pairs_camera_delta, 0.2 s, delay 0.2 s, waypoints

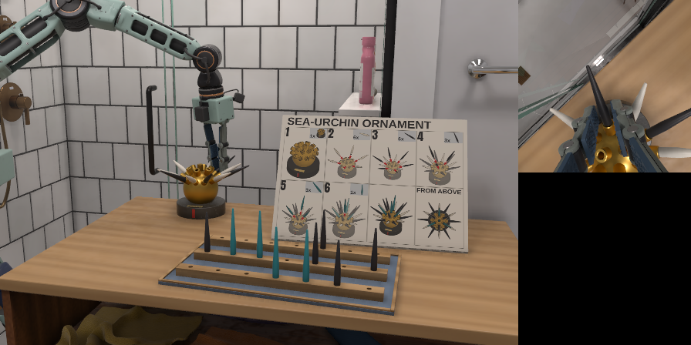R -107 -22 1482, 8 95 31, 75 14 -65, 20. Base. Camera 425, 0 -98 -22

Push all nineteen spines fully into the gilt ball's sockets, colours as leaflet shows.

position x=-2 y=-31 z=-26 rotation rx=+0.3 ry=+0.0 rz=+0.0 grip=+6 | base forward=+0 left=+0 turn_left=+0.0
